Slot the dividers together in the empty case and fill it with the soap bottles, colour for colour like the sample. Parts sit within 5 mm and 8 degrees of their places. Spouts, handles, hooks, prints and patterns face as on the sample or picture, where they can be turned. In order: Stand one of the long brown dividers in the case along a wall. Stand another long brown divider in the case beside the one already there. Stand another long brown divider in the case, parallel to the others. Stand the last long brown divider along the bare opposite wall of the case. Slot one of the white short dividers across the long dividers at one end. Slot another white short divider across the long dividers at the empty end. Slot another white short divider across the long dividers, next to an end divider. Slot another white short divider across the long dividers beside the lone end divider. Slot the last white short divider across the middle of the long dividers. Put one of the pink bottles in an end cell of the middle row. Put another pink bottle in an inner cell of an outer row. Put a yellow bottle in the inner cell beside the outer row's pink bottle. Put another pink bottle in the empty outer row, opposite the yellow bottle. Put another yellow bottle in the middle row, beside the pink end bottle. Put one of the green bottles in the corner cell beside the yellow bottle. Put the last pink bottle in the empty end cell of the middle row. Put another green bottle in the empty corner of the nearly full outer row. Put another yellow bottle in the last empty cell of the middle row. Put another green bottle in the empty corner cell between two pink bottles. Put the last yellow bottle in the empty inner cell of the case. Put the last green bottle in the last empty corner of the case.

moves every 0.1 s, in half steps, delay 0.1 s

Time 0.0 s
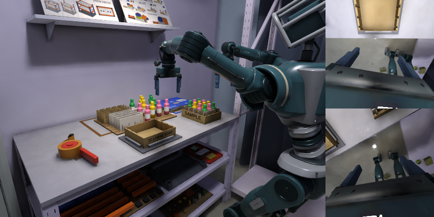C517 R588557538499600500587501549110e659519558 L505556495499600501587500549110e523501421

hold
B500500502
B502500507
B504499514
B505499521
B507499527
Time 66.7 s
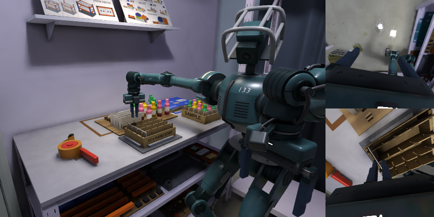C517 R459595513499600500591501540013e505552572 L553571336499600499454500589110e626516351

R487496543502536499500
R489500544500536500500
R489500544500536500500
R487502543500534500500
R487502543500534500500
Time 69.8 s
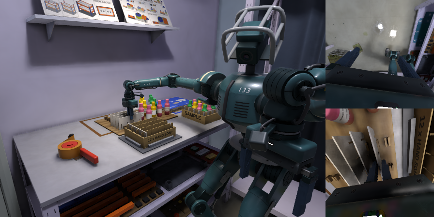C517 R446613555500600500570500428013e516555582 L552571336499600499454500589110e626516351

R500498500500500500487
hold
hold
hold
hold
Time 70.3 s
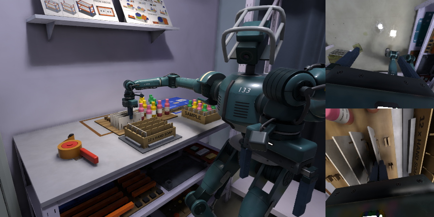C517 R446613555500600500570500428002e516555582 L553571336499600499454500589110e626516351

hold
R500484500
R500464500
R504442499501496502500
R510430497500492500500
R521436491500484500500
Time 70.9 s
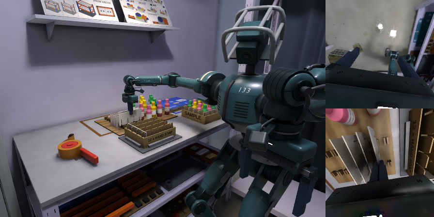C517 R447604555499600501571501430002e517554583 L552571336499600499454500589110e626516351

R530448487500474500500
R537460486500468500500
R541468484499464498500
R542472483499464498500
R541476481500464500500
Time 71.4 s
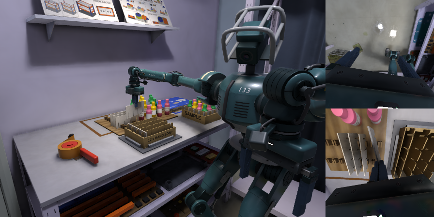C517 R456591551499600500588501452002e521553585 L553571336499600499454500589110e626516351

R541480481500464500500
R542484483499464498500
R542486483499466498500
R541486481500466500500
R541488481500464500500
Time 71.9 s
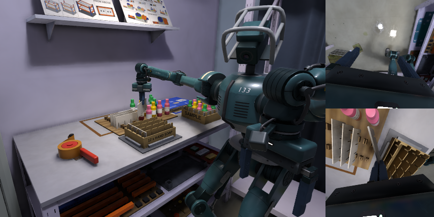C517 R467586546499600500599501484002e526552589 L553571336499600499454500589110e626516351

R541490481500464500500e515506509
R542492483500464500500e513506507
R542492483500464497500e512506506
R541494481500464497500e511504504 Le502500499
R539496482500466500500
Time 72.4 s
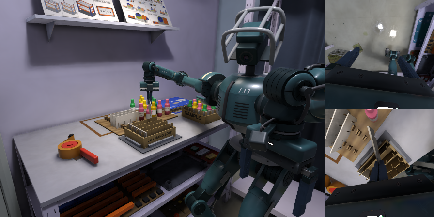C517 R479584541499600500598501519002e531553591 L553571336499600499454500589110e626517351

R541498484500466500500
R542500483499464498500
R542504483499464498500
R539506482500466500500
R538512483500468500500
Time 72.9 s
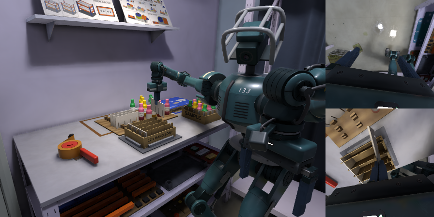C517 R491584536499600499586501551002e535554592 L553571336499600499454500589110e626517351

R533516484500472500500
R524520489500480500500
R514522495499488498500
R506516498499494498500
hold
